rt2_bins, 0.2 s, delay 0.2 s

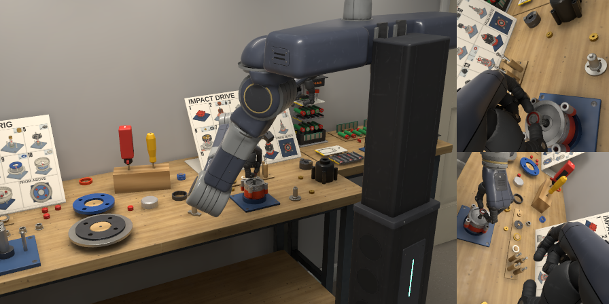R 461 -230 275, 0 0 -100, 48 88 0, 15, tips 17 25 106, 17 68 108, 6 44 74, -10 40 66, -21 39 60. L 438 -22 88, -2 1 -100, -50 87 2, 7, tips 18 -31 107, 18 -62 108, 6 -44 64, -10 -42 57, -22 -42 52. Base. Camera -751 888 743, 77 -53 -36, -57 -82 -2

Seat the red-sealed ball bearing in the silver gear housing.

0 128 128 128 128 128 128 214 128 128 128 128 128 128 128 128 128 128 128 128 128 128 128 128 128 121 129 129 128 255 128 128 128 128 128 128 128 128 128 128 128 128 128 128 128 128 128 128
